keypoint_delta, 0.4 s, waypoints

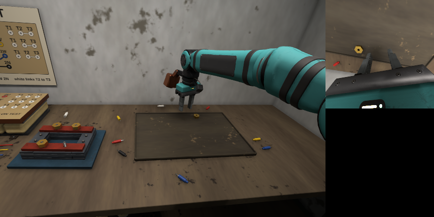R 136 380 711, 0 100 0, -84 0 -55, 44. Camera 465, 3 48 87, 100 -7 0

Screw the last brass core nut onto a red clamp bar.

R568527537493500514513501490
